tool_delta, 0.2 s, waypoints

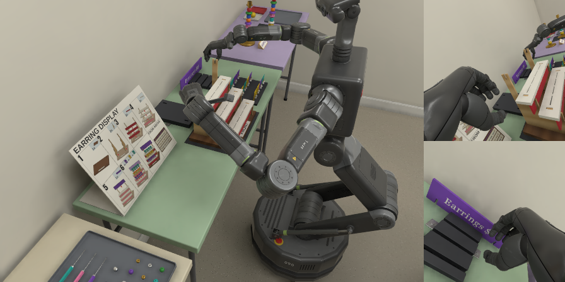R -1 865 1656, -23 97 9, -92 -25 29, 26, tips 15 26 125, 21 67 125, 4 68 125, -12 68 122, -28 70 109. L -47 686 1001, 4 83 55, 31 52 -80, 30, tips 15 -25 125, 21 -70 126, 4 -69 125, -13 -70 121, -28 -72 109. Base. Camera 977, 0 66 75, 100 0 0

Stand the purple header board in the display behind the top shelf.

R500499502500500500501t500500500l500500500 L500501501500500500501t500500500i500500499m500500500r500500500l500500500 B500500500
